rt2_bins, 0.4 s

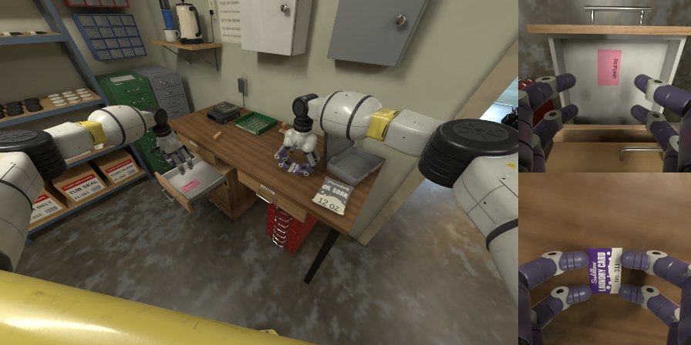R 879 -54 798, 0 0 -100, 31 95 0, 45, tips 29 -35 211, 29 35 210, -29 35 210, -29 -35 210. L 900 649 704, 8 -4 -100, 51 86 0, 96, tips 29 61 234, 29 -60 234, -29 -61 234, -29 61 235. Camera 154 14 1405, 73 13 -67, 17 -99 0

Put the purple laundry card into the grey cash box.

0 128 128 168 128 128 128 217 128 128 128 128 128 128 128 128 128 128 128 128 128 128 128 128 128 128 133 128 128 128 128 128 128 128 128 128 128 128 128
